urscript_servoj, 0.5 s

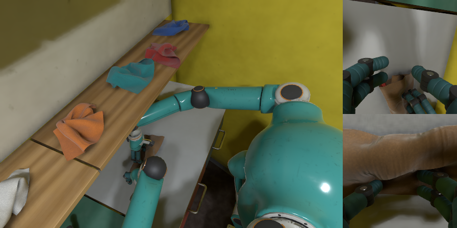R joints 93 20 -67 52 77 -87 -51, 586 -15 838, 0 -1 -100, -18 98 -1, 45, tips 0 -32 145, 12 30 147, -12 30 147. L joints 75 59 -56 125 -127 91 78, 496 154 920, 48 0 -87, 87 0 48, 30, tips 0 24 145, 12 -22 146, -12 -23 146. Torso joints 452. Base. Camera 173 393 1659, 34 -61 -71, -91 -42 -7
servoj([1.6258, 0.3578, -1.1773, 0.9081, 1.3481, -1.5201, -0.8837]) # right
rq_move(165) # right
set_thumb([0.000, -0.032, 0.145]) # right
set_index([0.012, 0.030, 0.147]) # right
set_middle([-0.012, 0.030, 0.147]) # right
servoj([1.3110, 1.0254, -0.9710, 2.1754, -2.2147, 1.5825, 1.3582]) # left
rq_move(195) # left
set_thumb([0.000, 0.024, 0.145]) # left
set_index([0.012, -0.022, 0.146]) # left
set_middle([-0.012, -0.023, 0.146]) # left
set_torso([0.452])
set_base([0.000, 0.000, 0.0000])

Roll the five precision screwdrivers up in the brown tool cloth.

servoj([1.6229, 0.3569, -1.1775, 0.9072, 1.3461, -1.5160, -0.8844]) # right
rq_move(163) # right
set_index([0.012, 0.031, 0.147]) # right
set_middle([-0.012, 0.031, 0.147]) # right
rq_move(194) # left
set_thumb([0.000, 0.023, 0.146]) # left
set_index([0.012, -0.023, 0.146]) # left
set_middle([-0.012, -0.024, 0.146]) # left
set_base([0.000, 0.000, 0.0002])
